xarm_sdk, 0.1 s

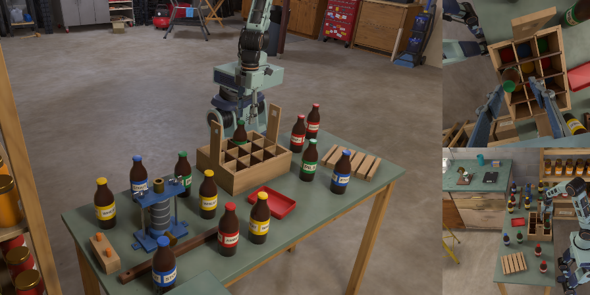R 270 -306 207, 1 0 -100, 99 -12 1, 58. Base. Camera 1082 -1294 779, -60 63 -49, 71 70 5
arm.set_servo_cartesian([270.2, -306.1, 207.1, 179.7, 0.0, 82.9])
arm.set_gripper_position(359)
base.move(0.0, 0.0, 0.0)

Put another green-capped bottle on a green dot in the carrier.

arm.set_servo_cartesian([313.0, -302.9, 219.5, 179.6, 0.0, 82.8])
arm.set_gripper_position(356)
base.move(-0.1, 0.0, 0.0)
